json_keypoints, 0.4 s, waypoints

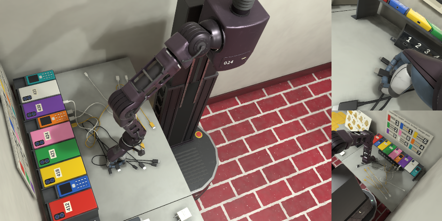R 161 -455 -2, 22 -2 -97, -2 -100 2, 6, tips 15 25 90, 15 50 91, 5 36 61, -8 34 54, -18 33 49. Base. Camera 732 -671 1450, -44 31 -84, 40 91 12
{"arm": {"points": [134.4, -451.8, 114.7, 161.4, -441.7, -2.5, 160.9, -467.3, -2.0], "thumb": [14.6, 25.2, 89.9], "index": [15.2, 50.3, 91.4], "middle": [5.2, 36.5, 60.9], "ring": [-8.2, 34.1, 54.1], "little": [-18.0, 32.8, 49.3]}, "base": [0.0, 0.0, 0.000]}

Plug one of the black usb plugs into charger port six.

{"arm": {"points": [125.3, -452.6, 112.2, 161.4, -444.5, -2.4, 161.0, -464.5, -2.1], "thumb": [15.4, 34.6, 86.2], "index": [17.0, 40.8, 86.6], "middle": [5.2, 36.6, 56.7], "ring": [-8.2, 34.1, 50.9], "little": [-16.9, 33.8, 46.5]}, "base": [-0.6, -0.5, 0.001]}
